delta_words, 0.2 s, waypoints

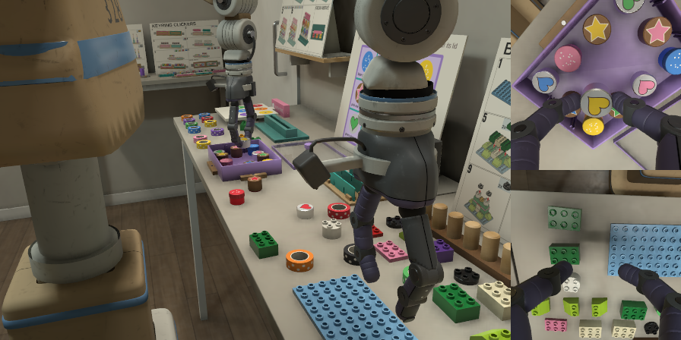R 109 245 368, 0 100 0, -26 0 96, 43, tips 0 -30 146, 0 29 146. L -41 290 1052, 0 100 0, 43 0 90, 25, tips 0 22 145, 0 -20 146. Base. Camera 363, -2 33 94, 100 5 0

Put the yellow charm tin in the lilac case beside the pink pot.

R right 0 tipaway 0 open 1t500501499i500500500 L down 15 near 1 cw 1 close 15t500490496i500516495
